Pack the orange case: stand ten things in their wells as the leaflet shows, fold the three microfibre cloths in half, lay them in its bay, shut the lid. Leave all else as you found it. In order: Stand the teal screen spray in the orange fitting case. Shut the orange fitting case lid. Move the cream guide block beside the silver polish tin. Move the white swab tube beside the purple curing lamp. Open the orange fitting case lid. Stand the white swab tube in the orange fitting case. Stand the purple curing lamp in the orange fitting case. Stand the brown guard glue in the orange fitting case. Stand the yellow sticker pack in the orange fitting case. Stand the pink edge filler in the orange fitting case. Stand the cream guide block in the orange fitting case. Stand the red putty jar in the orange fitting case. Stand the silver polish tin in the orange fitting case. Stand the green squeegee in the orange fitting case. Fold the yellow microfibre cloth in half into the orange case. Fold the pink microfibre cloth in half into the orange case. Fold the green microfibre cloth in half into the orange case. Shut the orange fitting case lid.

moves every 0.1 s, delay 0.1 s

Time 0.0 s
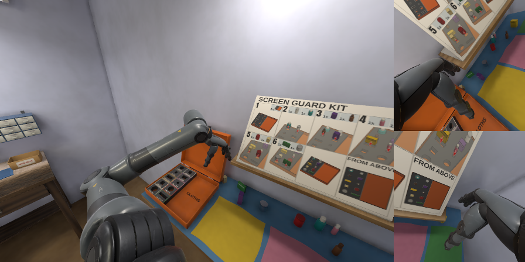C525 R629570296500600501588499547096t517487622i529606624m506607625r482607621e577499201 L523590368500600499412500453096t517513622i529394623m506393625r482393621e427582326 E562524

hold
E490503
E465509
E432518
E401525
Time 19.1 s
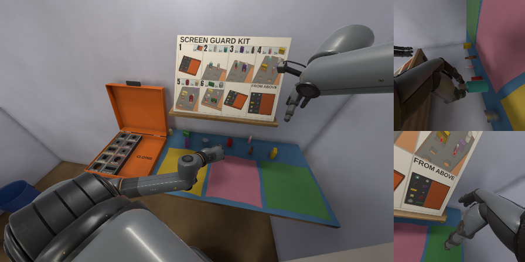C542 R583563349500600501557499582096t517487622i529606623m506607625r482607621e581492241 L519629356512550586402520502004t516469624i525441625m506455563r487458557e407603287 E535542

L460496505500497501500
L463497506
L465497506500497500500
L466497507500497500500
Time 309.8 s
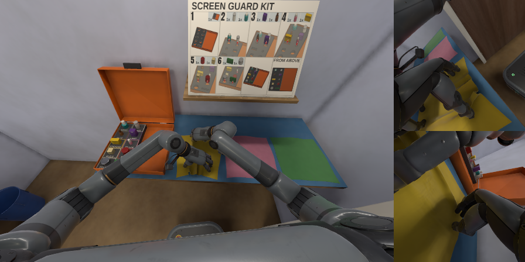C551 R504651360498588547400494507022t517527623i525566624m506566625r486566621e585613270 L501651318498600506400498508096t517513622i529394623m506395625r482393621e411607266 E495550

L505502499m500497500
L505502500m500496500
L505502500m500494500
L505502499
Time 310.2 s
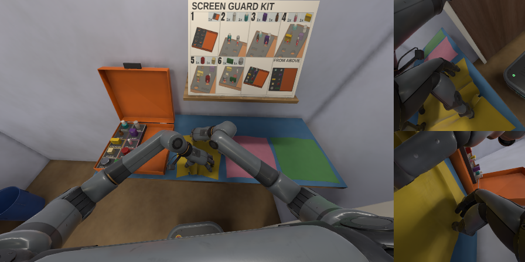C551 R504651360498588547400494507022t517527623i525566624m506566625r486566621e585613270 L503651318498600506400498508096t517513622i529394623m506396625r482393621e412607267 E495550

L504502499m500494499
L504502500m500494499
L504502500m500493499
hold
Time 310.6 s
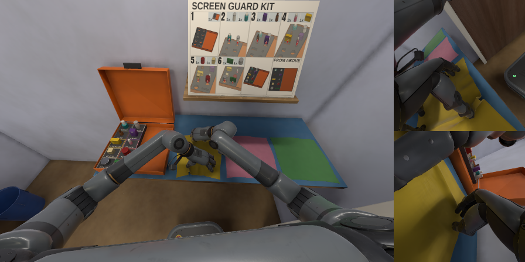C551 R504651360498588547400494507022t517527623i525566624m506566625r486566621e585613270 L504652317498600506400498508096t517513622i529394623m506394625r482393621e413608267 E495550

L502501500
hold
hold
hold
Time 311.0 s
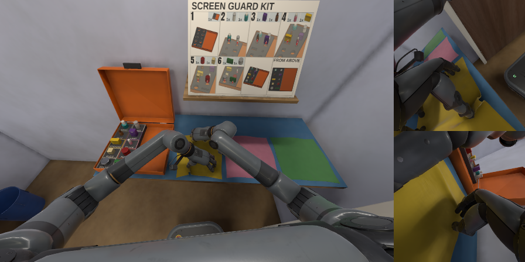C551 R504651360498588547400494507022t517527623i525566624m506566625r486566621e585613270 L505652317498600506400498508096t517513622i529394623m506392625r482393621e413608268 E495550

hold
Lm500498499
hold
hold
Lm500499500
L500501500
hold
Lm500500501
hold
hold
hold
Lm500501500
hold
hold
hold
hold
Lm500501500
hold
Lm500502500
hold
hold
Lm500502501
hold
hold
Lm500503501
hold
hold
hold
Lm500503501
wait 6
Lm500504500
hold
hold
hold
hold
Lm500503501
hold
hold
hold
Lm500504501
hold
Rt500497500i500503500m500503500r500503500
R500496498t500492500i501509500m500509500r499508500 L499499500
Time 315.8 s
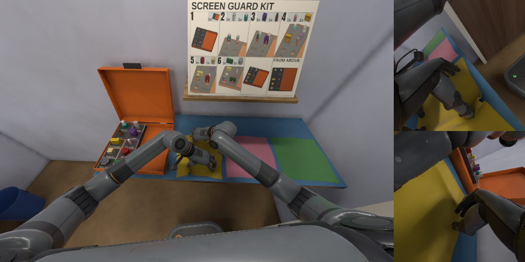C551 R504651360498588547400494507023t517527623i525566624m506566625r486567621e584613270 L505652317498600506400498508096t517513622i529394623m506393624r482393621e413608268 E495550

R500493496t500487500i501514500m500514500r499513500 L499497500
R500494496498500500500t500483500i502517500m500515500r499513500 L498494500m500503501
R499498497495500500500t500482500i502517500m500516500r499514500 L498492500m500499500
R499499498493500500500t500481500i502517500m500518500r499516500 L498493500m500497499
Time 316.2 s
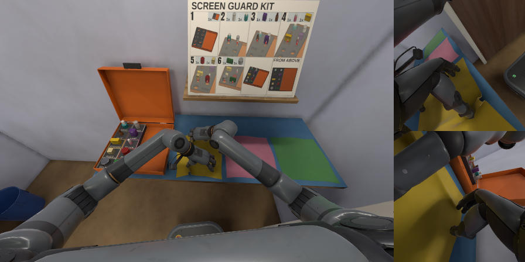C551 R503649359498589545400494508052t517513624i527582625m506581625r484580621e585613270 L504650317498600506400497508096t517513622i529394623m506397625r482393621e413607268 E495550

R500500497492500499500t500482500i502517500m500519500r498520500 L497495501
R500500497492499499500t500484499i501513500m500518500r498518500 L496497500500499498500
R500500498492499500500t500489498 L494499500500499497500m500499500
R500500498492500500500i501505499r499507499 L492500500500499497500
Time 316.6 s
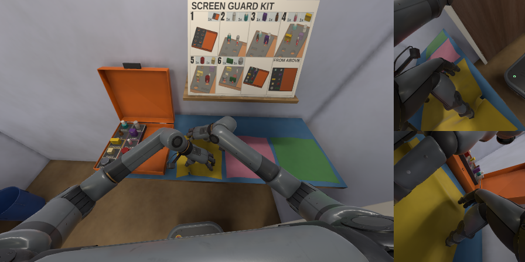C551 R503649357499594533400496507096t517490623i529603624m506605625r482604622e585611274 L502648317500600506400499507096t517513622i529394623m506393624r482393621e411607267 E495550

R499500498492500500500 L492501500499498498500
R499500499492500500500 L493501500499498498500
R500500500492500499500r500501500 L495501500500499497500
R500500500492499499500 L497503499500499498500
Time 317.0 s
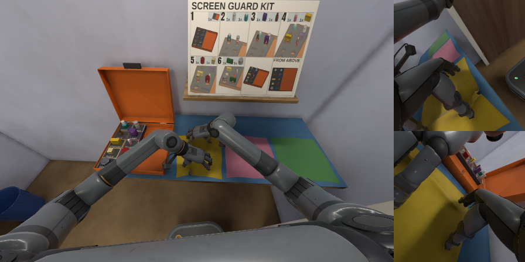C551 R503649356499598521400498508096t517487622i529605624m506607625r482607621e583610278 L499648317504600505400503505096t517513622i529394623m506393625r482393621e408607263 E495550

R499500499493499500500 L498504500
R499500500494500500500 L499506500
R500500500494500500500 L500507500
R500500500496500500500 L501506500
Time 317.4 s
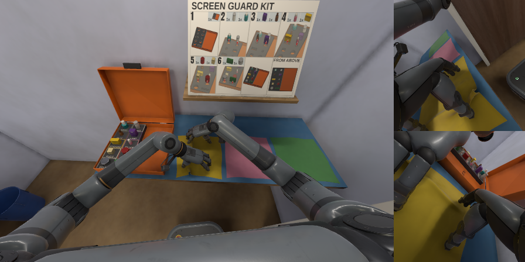C551 R503650356500599513400499508096t517487622i529605624m506607625r482607621e582609281 L499650317504600505400504504096t517513622i529394623m506393625r482393621e408608262 E495550

R500501500497500500500 L501504500
L500502499
hold
hold
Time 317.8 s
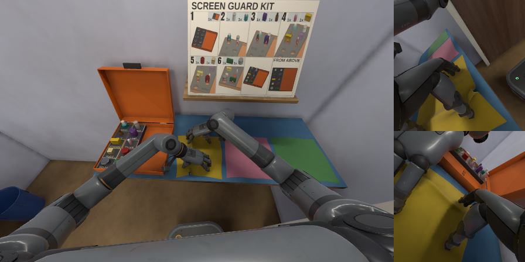C551 R503650356500600509400499508096t517487622i529605624m506607625r482607621e581608282 L499652317504600505400504504096t517513622i529394623m506393625r482393621e409608262 E495550

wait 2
L498500500
L497500501
L496500501
L495500501
